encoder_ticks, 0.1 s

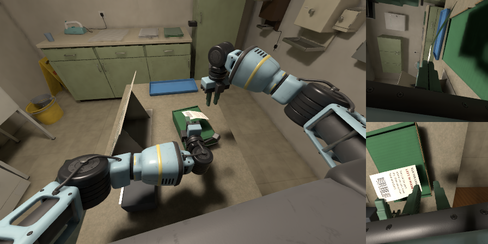R joints 99 33 -70 69 77 -100 27, 605 -269 197, -1 1 -100, 10 -99 -1, 26. L joints 83 -9 -102 77 -20 -87 7, 559 -142 160, 99 -6 -8, -7 10 -99, 0. Torso joints 465. Base. Head -14 46. Camera 157 -22 583, 67 -17 -72, -24 -97 0
3172,2426,1250,2833,2926,911,2359,26,2988,1948,893,2927,1816,1061,2122,0,465,0,0,2048,1889,2572

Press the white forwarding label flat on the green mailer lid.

3172,2427,1250,2839,2926,909,2364,26,2989,1951,892,2934,1815,1058,2122,0,465,3,-3,2049,1889,2572
